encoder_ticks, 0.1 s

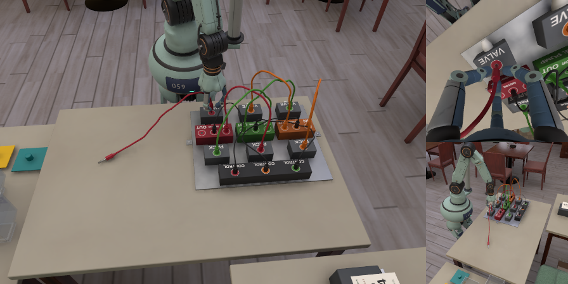R joints -25 12 140 -10 21 -4, 271 129 92, 2 0 -100, 79 61 1, 24, tips 0 -20 146, 17 10 146, -17 10 147. Torso joints 283. Base. Camera 1124 151 884, -65 -1 -76, -3 100 1
1768,2186,3639,1934,2285,2006,24,0,-20,146,17,10,146,-17,10,147,283,0,0,2048

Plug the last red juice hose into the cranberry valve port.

1768,2177,3639,1938,2294,2002,24,0,-20,146,18,10,147,-18,10,147,283,0,0,2048
